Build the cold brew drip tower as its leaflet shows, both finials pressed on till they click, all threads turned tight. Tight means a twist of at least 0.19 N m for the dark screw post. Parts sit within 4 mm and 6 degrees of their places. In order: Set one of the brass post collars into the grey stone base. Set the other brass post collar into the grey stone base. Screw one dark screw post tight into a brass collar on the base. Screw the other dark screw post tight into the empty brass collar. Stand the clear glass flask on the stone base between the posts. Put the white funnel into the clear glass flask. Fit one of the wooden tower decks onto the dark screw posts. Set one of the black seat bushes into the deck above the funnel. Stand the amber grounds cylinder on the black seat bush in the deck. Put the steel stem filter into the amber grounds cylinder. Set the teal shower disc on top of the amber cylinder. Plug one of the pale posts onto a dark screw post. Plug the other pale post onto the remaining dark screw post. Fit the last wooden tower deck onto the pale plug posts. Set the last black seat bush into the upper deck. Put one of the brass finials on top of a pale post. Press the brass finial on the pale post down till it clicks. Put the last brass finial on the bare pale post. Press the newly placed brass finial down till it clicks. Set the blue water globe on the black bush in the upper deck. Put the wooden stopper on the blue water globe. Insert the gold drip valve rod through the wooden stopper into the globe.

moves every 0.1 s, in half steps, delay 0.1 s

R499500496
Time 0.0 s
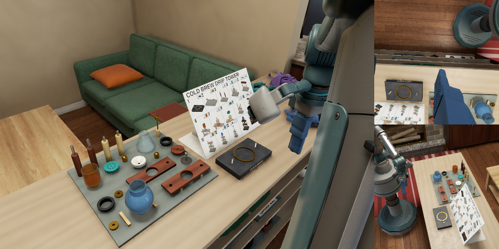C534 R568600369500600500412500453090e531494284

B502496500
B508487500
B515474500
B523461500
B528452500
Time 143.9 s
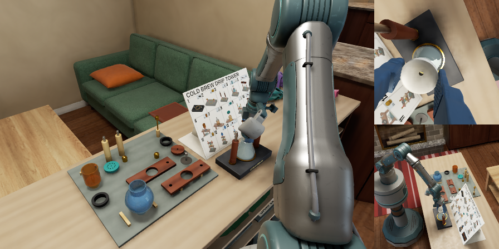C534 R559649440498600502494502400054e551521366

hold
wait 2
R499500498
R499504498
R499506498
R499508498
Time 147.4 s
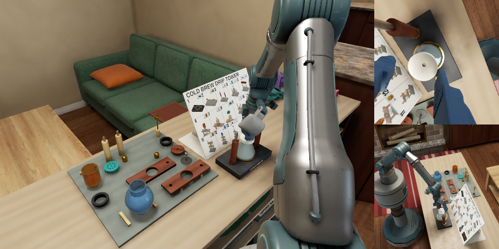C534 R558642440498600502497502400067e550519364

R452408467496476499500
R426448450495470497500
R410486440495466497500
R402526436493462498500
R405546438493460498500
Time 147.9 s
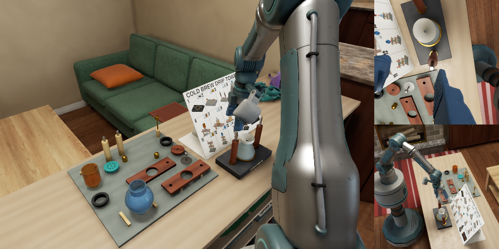C534 R542628429500600499522499402073e542509353

R406560440493460498500
R406562440495460497500
R408564441495462497500
R409568445495464497500
R419574454497470497500
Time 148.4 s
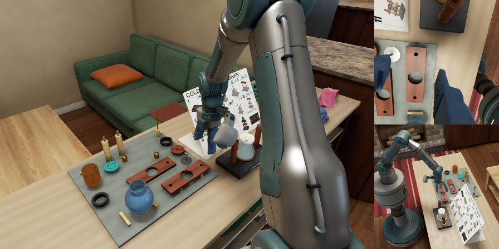C534 R518644415504600494554493416073e529510354

R430580465497476499500
R454578479498484501500
R474572489498490501500
R490554495
R497538497
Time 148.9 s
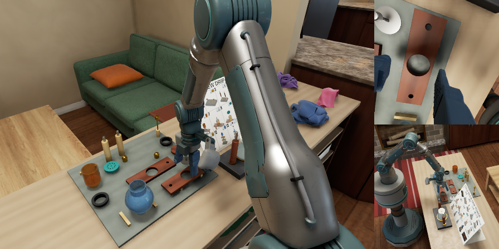C534 R504664409507599492567489427073e517520361

R501518497
hold
hold
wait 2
R500510500
R501520502
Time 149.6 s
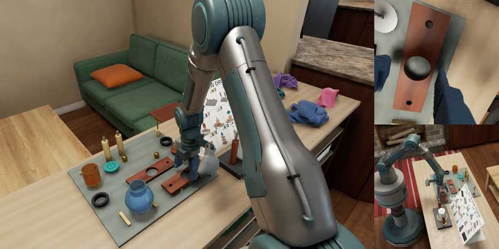C534 R504668409507599492567490427073e516523364

R500526500
R500520500503500501500
R499512498
R499502498500500500476
R498498501
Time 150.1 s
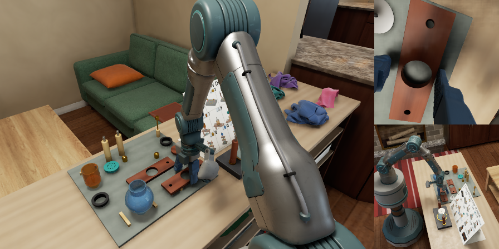C534 R504674410506600493567491426073e515527367

R496496501
hold
hold
R500498500
hold
hold
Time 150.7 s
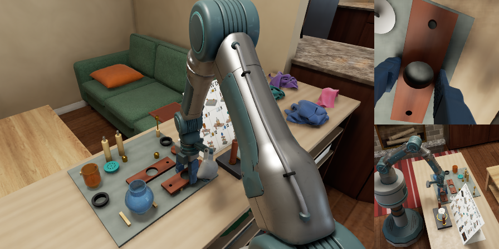C534 R504674410506600493567490427059e515527367

hold
R507480502
R514460510
R532442530
R550434547
R565426561
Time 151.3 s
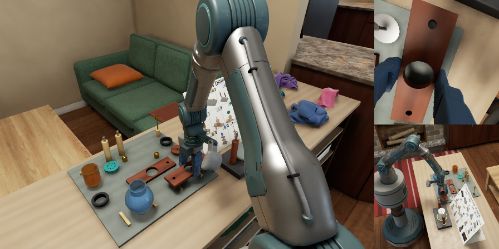C534 R508665414506600493567490427059e518524365

R571422566502502499500
R571420566
R571420566
R572420563
R574422561500500500500
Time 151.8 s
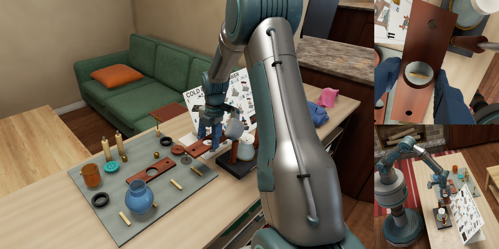C534 R526646431506600493567491426059e530519364

R577420558
R578420555
R581420552
R583424545502502499500
R580442540
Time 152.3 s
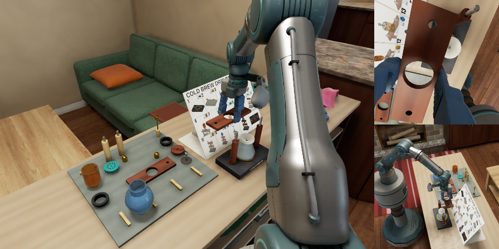C534 R547626446505600493567491426059e541519364

R569466533
R547508523
R528538514
R512548505
R504534499
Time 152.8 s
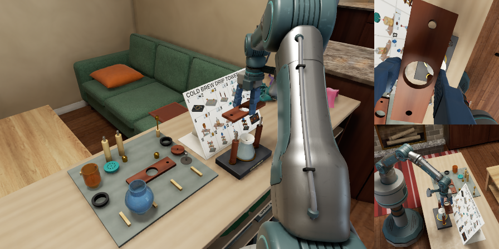C534 R561626453505600493566491425059e548524369

R499516496
hold
hold
hold
R505498482
R510498465
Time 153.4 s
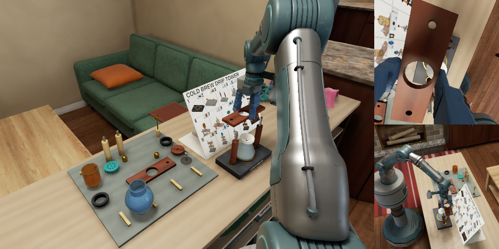C534 R561630453506600493566491425059e548526370

R516496451
R515496447500498500500
R513502456
R508506472
R504504486
